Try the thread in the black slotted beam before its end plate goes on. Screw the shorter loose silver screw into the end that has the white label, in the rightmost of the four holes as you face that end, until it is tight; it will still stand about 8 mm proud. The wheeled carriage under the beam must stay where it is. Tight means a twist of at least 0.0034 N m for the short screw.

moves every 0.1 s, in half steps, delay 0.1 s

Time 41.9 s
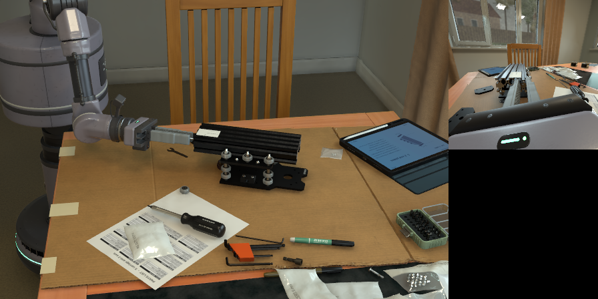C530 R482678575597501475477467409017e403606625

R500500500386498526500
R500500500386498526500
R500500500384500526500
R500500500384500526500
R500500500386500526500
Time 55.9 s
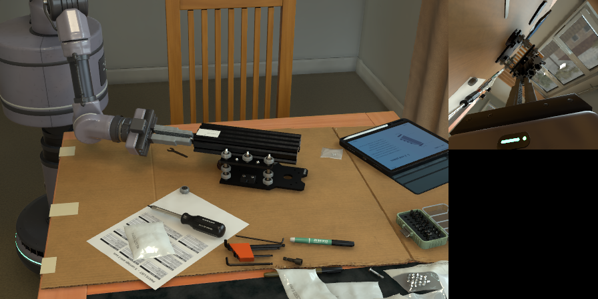C530 R483678575597500476520441579009e403606625

R500500500592500480500
R500500500608500476500
R500500500614500474500
R500500500614500472500
R500498500616500474500
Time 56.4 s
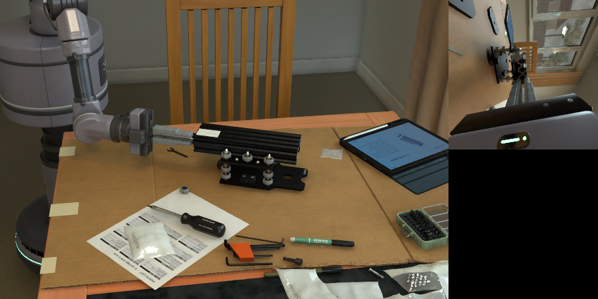C530 R483678575597500476499400495009e403607625

R500498500616500474500
R500500500614502474500
R500500500614502474500
R500498500616500474500
R500498500616500472500
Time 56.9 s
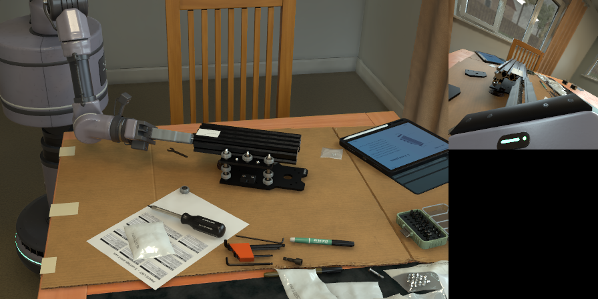C530 R483678575597501476478461410009e403606625

R500500500614502474500
R500500500614502474500
R500498500616502474500
R500498500616502474500
R500498500614500474500
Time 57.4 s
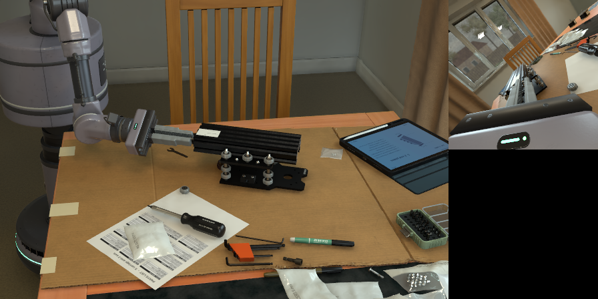C530 R483678575597500476480557421009e403606625

R500500500614500474500
R500500498616502474500
R500500500614502474500
R500500500600500478500
R500500500582500481500
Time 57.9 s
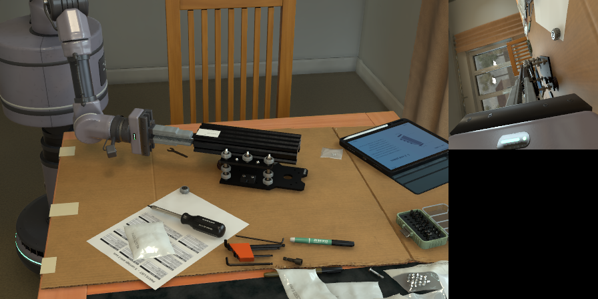C530 R483678575597500476504599515008e403606625

R500500500548500489500
R500500500518500496500
hold
hold
R500500500498500500508
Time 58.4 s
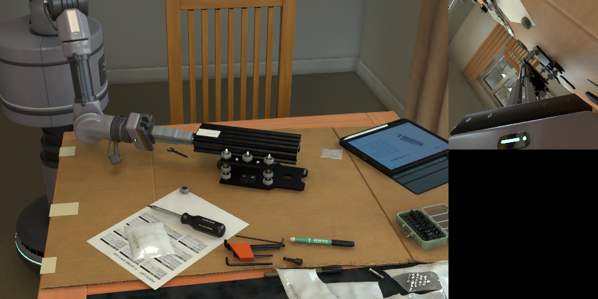C530 R483678575597500476513585552008e403606625

hold
hold
hold
hold
hold
R500500500494500502500
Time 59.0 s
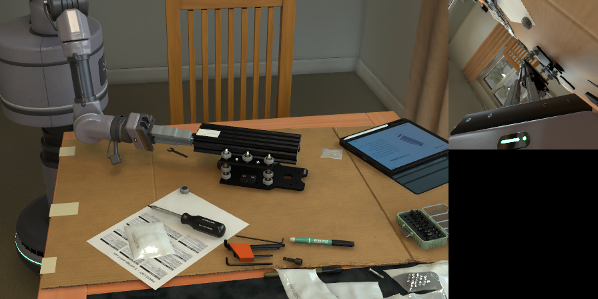C530 R483678575597500476513585551016e403606625

R500500500466500507500
R500500500434500515500
R500500500408500520500
R500500500392500524500
R500500500386500526500
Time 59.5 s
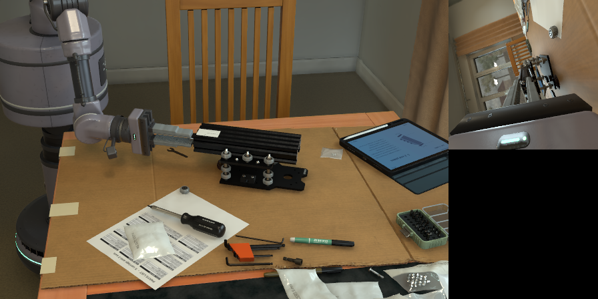C530 R483678575597500476497599488016e403606625

R500500500384500526500
R500500500384500526500
R500500500386500526500
R500500500386500526500
R500500500384500526500
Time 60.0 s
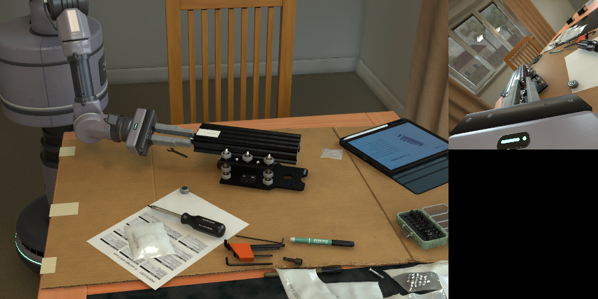C530 R483678575597501476478543413016e403606625

R500500500384498526500
R500500500386498526500
R498500500386500526500
R500500500384500526500
R500500500384498526500
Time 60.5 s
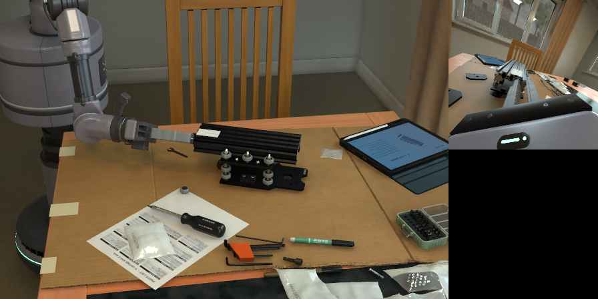C530 R483678575597501475481438424016e403606625

R500500500386498526500
R500500500386500526500
R500500500384500526500
R500500500384500526500
R500500500388500526500
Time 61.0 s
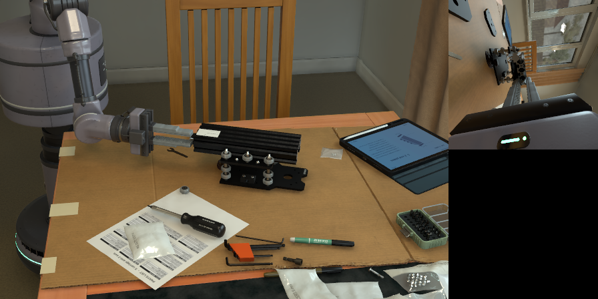C530 R483678575597500476506403522016e403606625

R500500500400500522500
R500500500418498519494
R500500500452500511500
R500500500482500504500
hold
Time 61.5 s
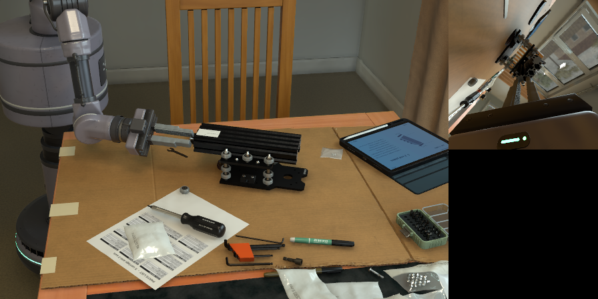C530 R483678575597500476520442579016e403607625

R500500500
R500498500502500500497
hold
R500500500
R500500500506500498497
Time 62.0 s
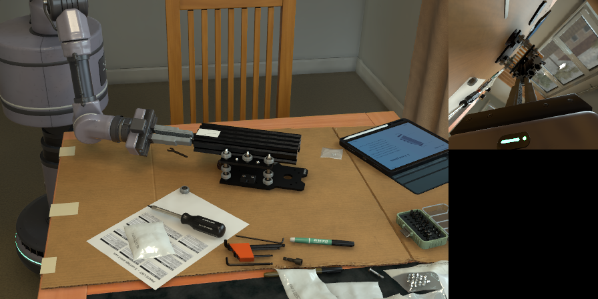C530 R483678575597500476520442579009e403606625

R500500500534500493500
R500500500566500485500
R500500500592500480500
R500500500608500476500
R500500500614500474500
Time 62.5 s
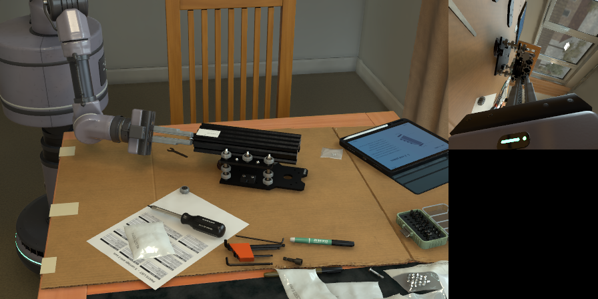C530 R483678575597500476509408537008e403606625

R500500500616500474500
R500500500616500474500
R500498500614502474500
R500498500614502474500
R500500500616500474500
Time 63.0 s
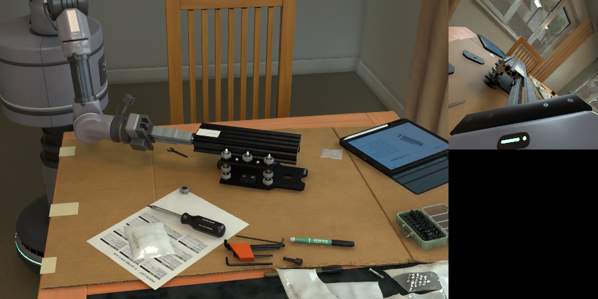C530 R483678575597501476484425436008e403606625

R500500500616500472500
R500500500614502472500
R500498500614502474500
R500498500614500474500
R500500500616500474500
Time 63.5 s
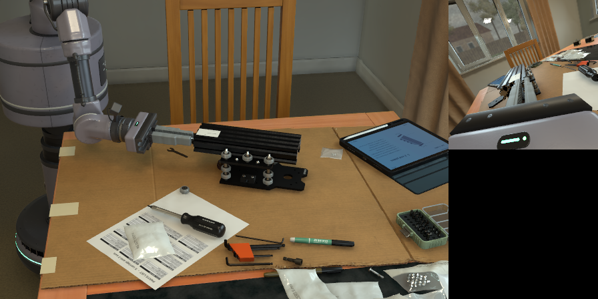C530 R483678575597500476477527407008e403606625

R500500500616502474500
R500498500614502474500
R500498500614500474500
R500500498616500474500
R500500498614500476500
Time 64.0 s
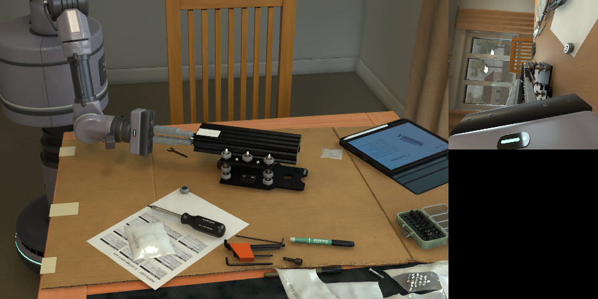C530 R483678575597500476496598483008e403606625

R500500500600500478500
R500500500582502481500
R500500500550502489500
hold
hold
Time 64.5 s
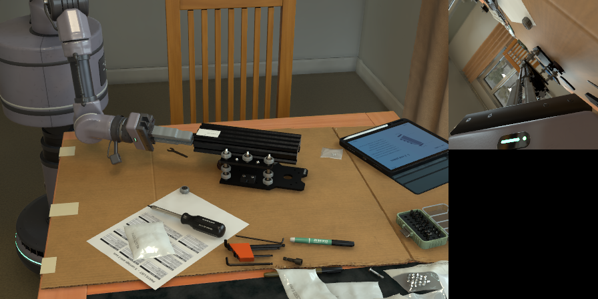C530 R483678575597500475513585552008e403606625

hold
R500500500500500500509
hold
hold
hold
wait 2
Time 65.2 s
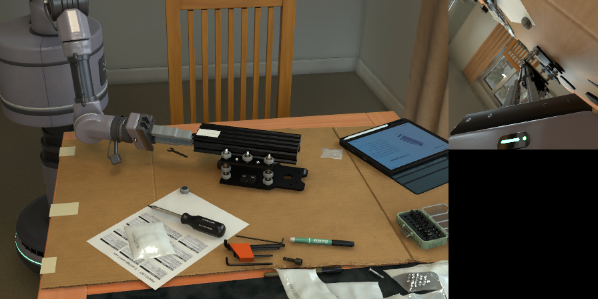C530 R483678575597500476513585552017e403606625

R500500500480500504500
R500500500448500511500
R500500500418500519500
R500500500398500524500
R500500500388500526500
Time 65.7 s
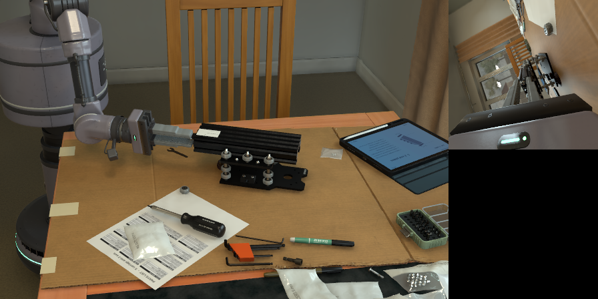C530 R483678575597500476502600509017e403607625

R500500500386500526500
R500500500386500526500
R500500500386500526500
R500500500384500526500
R500500500384498526500
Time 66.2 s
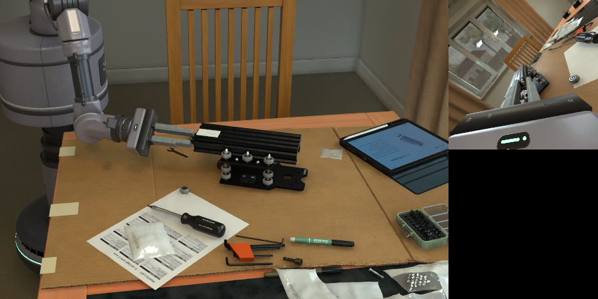C530 R483678575597500475479553418017e403606625

R500500500386498526500
R500500500386500526500
R500500500384500526500
R500500500384500526500
R500500500386500526500
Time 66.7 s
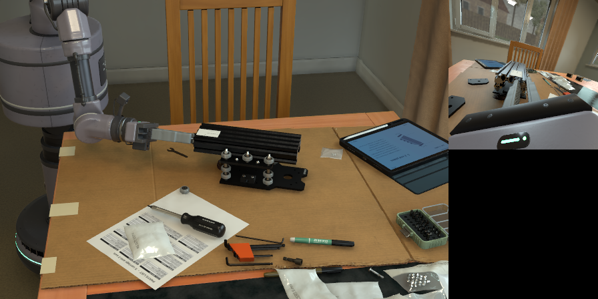C530 R483678575597500476480446418017e403606625

R500500500386498526500
R500500500384498526500
R500500500384500526500
R500500500386500526500
R500500500386500526500
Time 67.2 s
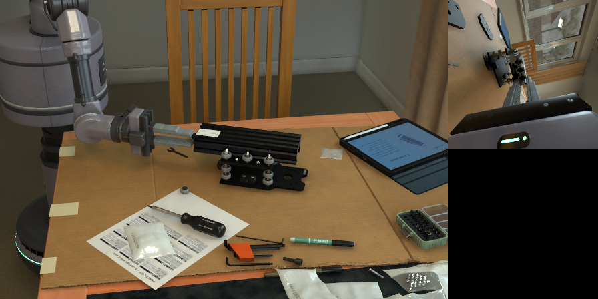C530 R483678575597500476503401511017e403607625

R500500500392500524500
R500500500406500522500
R500500500434500517494
R500500500470500507500
hold
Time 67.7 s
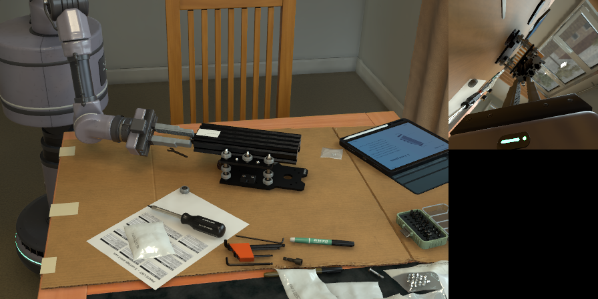C530 R483678575597500476520443579017e403606625

hold
hold
R500500500500500500497
hold
R500500500500500500497
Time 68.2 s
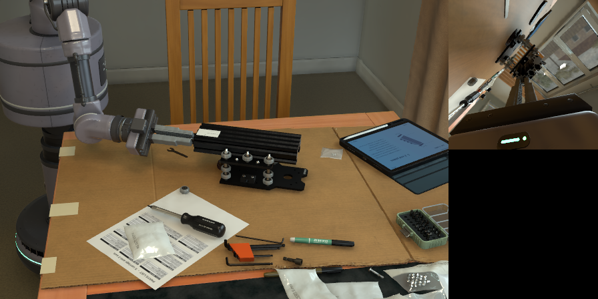C530 R483678575597500476520443579009e403606625

hold
hold
R500500500518500496500
R500500500550500489500
R500500500582500481500
R500500500602500476500
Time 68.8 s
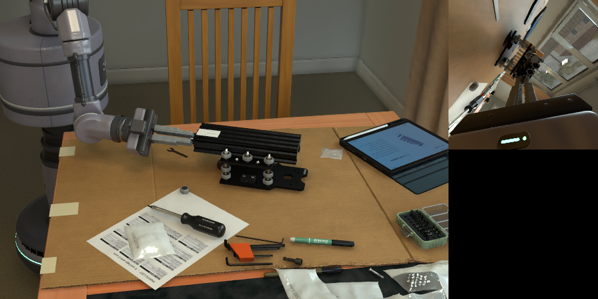C530 R483678575597501476518429568009e403606625

R500500500612500474500
R500500500614500474500
R500498500614500474500
R500498500616500474500
R500500500616500474500
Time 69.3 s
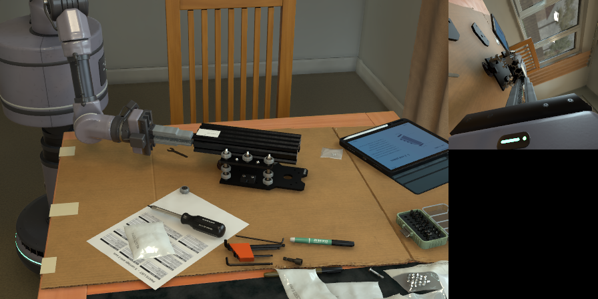C530 R483678575597501476494404473009e403606625

R500500500614502472500
R500500500614502472500
R500498500616500474500
R500498500616500474500
R500498500614502474500
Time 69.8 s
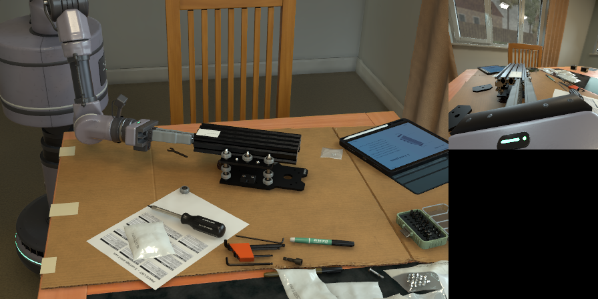C530 R483678575597500476477483404009e403607625

R500500500614502474500
R500500500616502474500
R500500500616500474500
R500500500614500474500
R500500500614502474500
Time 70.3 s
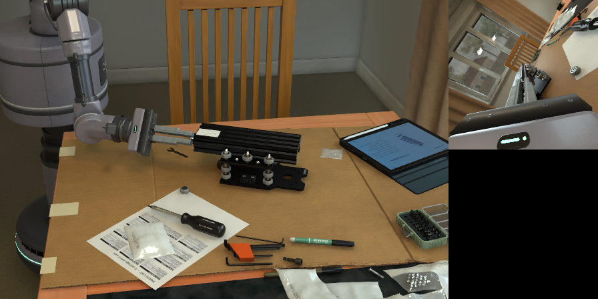C530 R483678575597500476488587452009e403607625

R500498500616502474500
R500500500608500476500
R500500500594500480500
R500500500566500485500
R500500500530500493500
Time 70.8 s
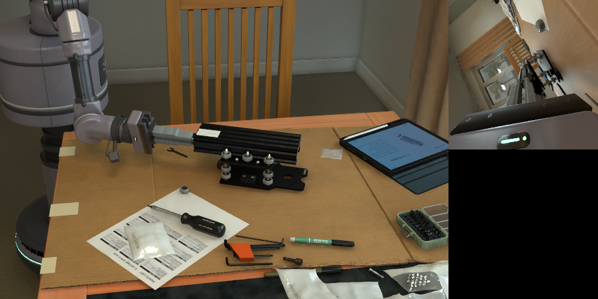C530 R483678575597500476510591539009e403606625

hold
hold
R500500500500500500508
hold
hold
hold
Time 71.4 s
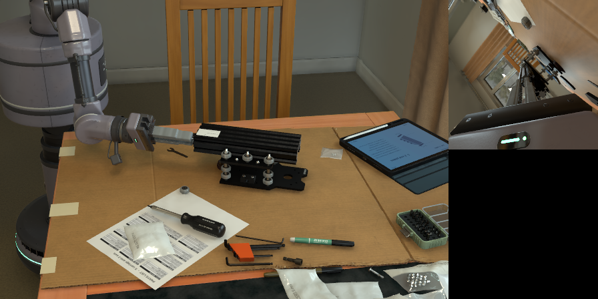C530 R483678575597500476513585552014e403607625

R500500500494500502500
R500500500466500509500
R500498500432500515500
R500500500406500520500
R500500500392500524500
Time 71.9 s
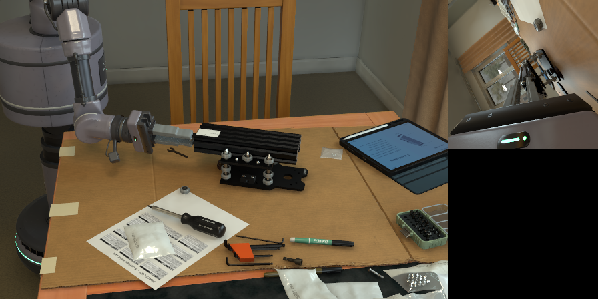C530 R483678575597500476507596528017e403606625

R500500500386500526500
R498500500386500526500
R500500500386500526500
R500500500384500526500
R500500500384500526500
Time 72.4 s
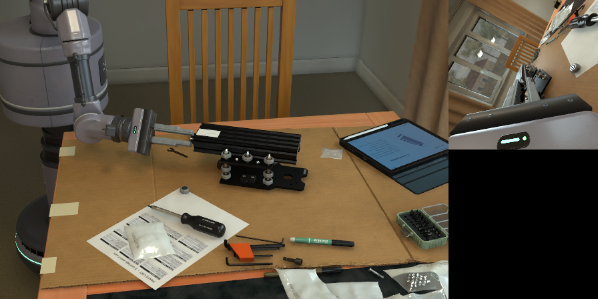C530 R483678575597500476483570431017e403606625

R500500500386500526500
R500500500386500526500
R500500500384498526500
R500500500384498526500
R500500500386500526500
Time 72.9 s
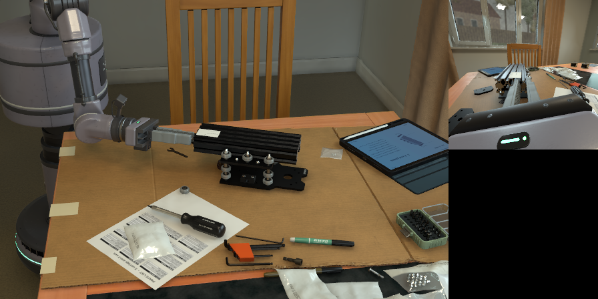C530 R483678575597500476477466409017e403606625

R500500500386500526500
R500500500384500526500
R500500500384500526500
R500500500386500526500
R500500500386498526500
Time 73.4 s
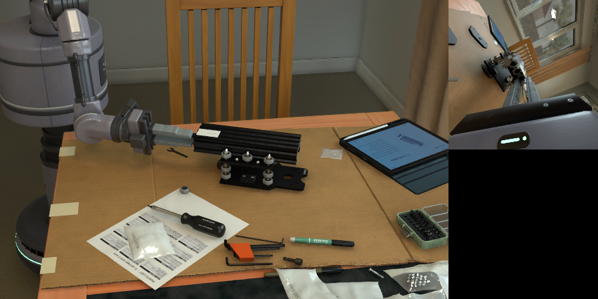C530 R483678575597500475497401489017e403606625

R500500500388498526500
R500500500398500524500
R500500500416500519494
R500500500452500511500
hold
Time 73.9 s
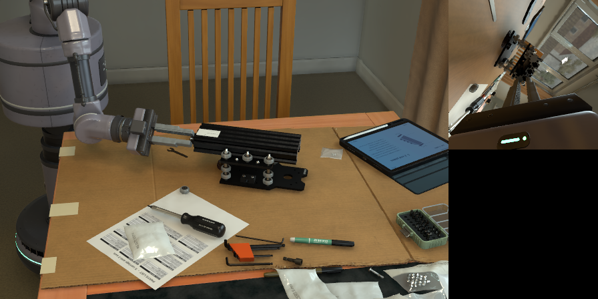C530 R483678575597500476519440578017e403607625

hold
R500500502500500500500
R500500500500500500497
R500500500
hold
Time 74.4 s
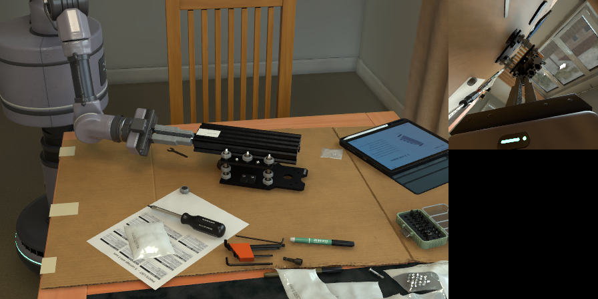C530 R483678575597500476520443579009e403606625

R500500500506500498497
R500500500534500493500
R500500500566500485500
R500500500592500478500
R500500500608500476500
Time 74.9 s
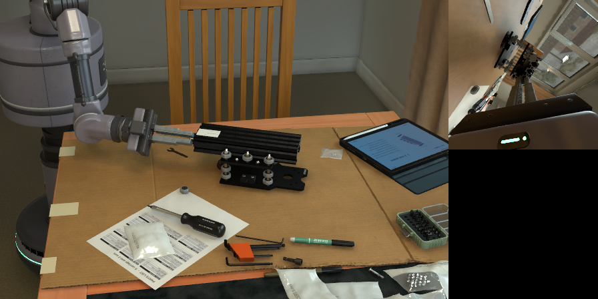C530 R483678575597500476514418555008e403607625

R500500502614500474500
R500500502616500474500
R500500500616500474500
R500498500614500474500
R500498500614502474500
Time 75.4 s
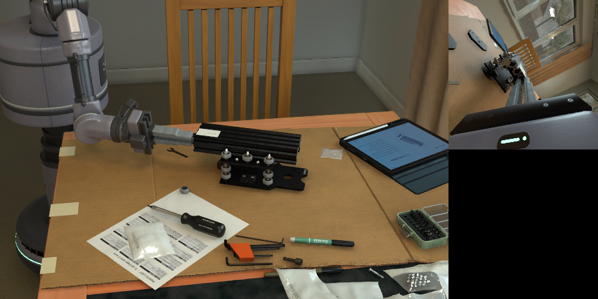C530 R483678575597501476491408463008e403606625

R500500500616502474500
R500500500616500472500
R500500500614500472504
R500500500616500474500
R500498500616500474500
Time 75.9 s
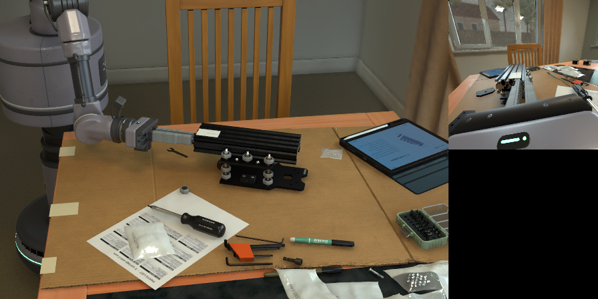C530 R483678575597500476476505403009e403607625

R500500500616502474500
R500500500616500476500
R500500500616500474500
R500500500616500474500
R500500502616500474500
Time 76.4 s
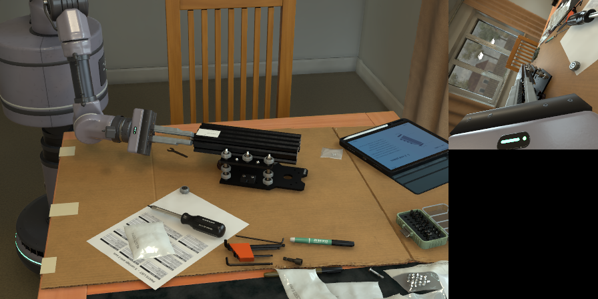C530 R483678575597500476490592462009e403607625

R500498502614500474500
R500498500602500478500
R500500500582500481500
R500500500548500489500
R500500500518500496500
